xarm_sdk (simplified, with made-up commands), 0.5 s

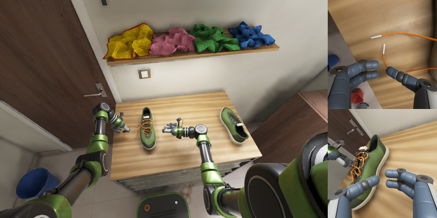R 554 -90 980, 64 58 -50, 42 -81 -41, 10, tips 0 -14 130, 12 13 131, -12 13 131. L 591 212 922, -3 -1 -100, -40 -92 2, 13, tips 0 16 130, 12 -15 130, -12 -14 131. Base. Camera 108 -11 1787, 59 -9 -80, -15 -99 0
right.set_servo_cartesian([553.8, -89.6, 980.5, -140.1, -49.7, -5.3])
right.set_gripper_position(69)
right.move_thumb(0.0, -14.0, 129.7)
right.move_index(11.5, 13.4, 130.8)
right.move_middle(-11.5, 13.4, 130.7)
left.set_servo_cartesian([591.5, 211.8, 922.0, 178.9, 1.4, -23.5])
left.set_gripper_position(89)
left.move_thumb(0.0, 15.7, 129.7)
left.move_index(11.5, -14.7, 130.4)
left.move_middle(-11.5, -14.4, 130.7)
base.move(0.0, 0.0, 0.0)

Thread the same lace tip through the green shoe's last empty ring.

right.set_servo_cartesian([553.8, -89.7, 980.5, -140.1, -49.7, -5.4])
right.move_thumb(0.0, -14.1, 129.7)
right.move_index(11.5, 13.7, 130.8)
right.move_middle(-11.5, 13.7, 130.7)
left.set_servo_cartesian([575.0, 216.5, 929.6, 180.1, -0.2, 28.2])
left.set_gripper_position(91)
left.move_thumb(0.0, 16.1, 129.8)
left.move_index(11.5, -14.8, 130.3)
left.move_middle(-11.5, -14.5, 130.6)
